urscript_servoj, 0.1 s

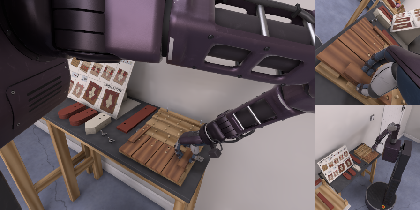R joints 78 87 -134 106 142 -21 -104, 280 -323 41, 3 0 -100, 40 92 1, 23, tips 12 19 104, 19 55 105, 5 55 105, -9 36 47, -18 36 43. Torso joints 767. Base. Camera -153 -272 475, 86 11 -50, 16 -98 6
servoj([1.3681, 1.5111, -2.3342, 1.8476, 2.4833, -0.3604, -1.8230])
rq_move(183)
set_thumb([0.012, 0.019, 0.104])
set_index([0.019, 0.055, 0.105])
set_middle([0.005, 0.055, 0.105])
set_ring([-0.009, 0.036, 0.047])
set_little([-0.018, 0.036, 0.043])
set_torso([0.767])
set_base([0.000, 0.000, 0.0000])

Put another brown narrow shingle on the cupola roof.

rq_move(163)
set_thumb([0.012, 0.015, 0.104])
set_index([0.019, 0.059, 0.105])
set_middle([0.005, 0.060, 0.105])
set_little([-0.018, 0.035, 0.043])
set_base([0.000, 0.000, 0.0001])
